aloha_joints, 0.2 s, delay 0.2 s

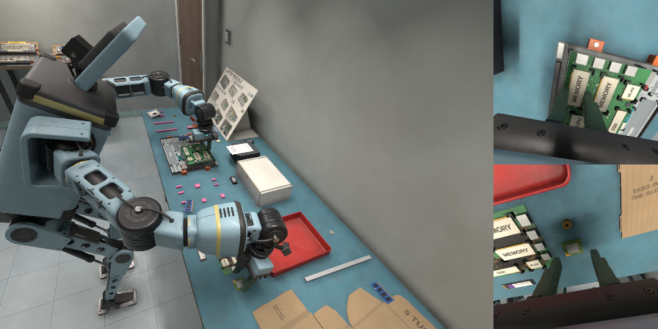R joints 106 66 -74 53 79 -105 -15, 459 -649 37, -31 0 -95, 0 -100 0, 48. L joints 126 8 -101 76 97 -81 -22, 550 0 51, 0 0 -100, -100 0 0, 23. Torso joints 351. Base. Camera 254 -980 713, 39 72 -58, 90 -42 9
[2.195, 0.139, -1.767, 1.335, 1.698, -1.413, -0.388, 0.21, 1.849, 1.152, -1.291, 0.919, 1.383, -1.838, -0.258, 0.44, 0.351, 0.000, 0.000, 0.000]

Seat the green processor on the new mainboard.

[2.190, 0.134, -1.767, 1.317, 1.696, -1.413, -0.400, 0.00, 1.787, 1.157, -1.287, 0.934, 1.402, -1.787, -0.251, 0.44, 0.351, 0.000, 0.000, 0.000]
